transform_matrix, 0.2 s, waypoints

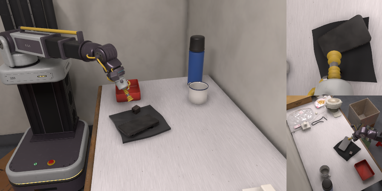R 581 595 870, 37 38 -85, 31 -91 -27, 40. Camera 1309 582 1289, -87 7 -49, 11 99 -5
matrix: 0.874 0.313 0.372 0.581 0.163 -0.910 0.382 0.595 0.457 -0.273 -0.846 0.870; gripper: 0.040

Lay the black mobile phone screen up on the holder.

matrix: 0.820 0.345 0.457 0.569 0.099 -0.872 0.479 0.582 0.564 -0.348 -0.749 0.892
